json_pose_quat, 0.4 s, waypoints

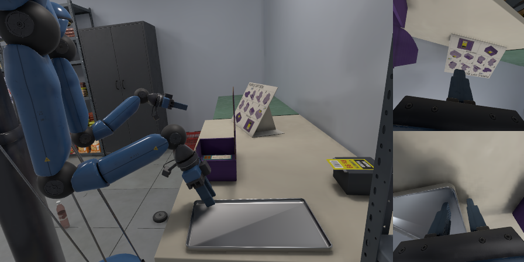R 442 -290 822, 35 -20 -92, 49 87 0, 34. L 577 246 1014, 92 -12 -38, 13 99 0, 0. Base. Camera 198 -853 1222, 35 89 -28, 92 -39 -9
{"right": {"position": [0.442, -0.290, 0.822], "rotation": [0.199, 0.250, 0.946, -0.054], "gripper": 0.034}, "left": {"position": [0.577, 0.246, 1.014], "rotation": [0.558, 0.057, 0.827, -0.036], "gripper": 0.000}, "base": [0.000, 0.000, 0.000]}

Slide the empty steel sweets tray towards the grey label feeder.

{"right": {"position": [0.442, -0.290, 0.823], "gripper": 0.003}}
